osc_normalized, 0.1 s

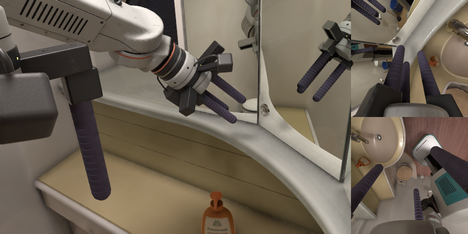R 432 58 1345, 0 0 -100, 0 -100 0, 116. L 686 442 1244, 69 19 -70, -24 -85 -46, 35. Camera 553 -141 1510, 3 91 -42, 99 -8 -10

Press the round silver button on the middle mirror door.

[0.000, 0.000, 0.000, 0.000, 0.000, 0.000, -1.00, -0.003, 0.001, 0.005, 0.000, 0.000, 0.000, 0.39]
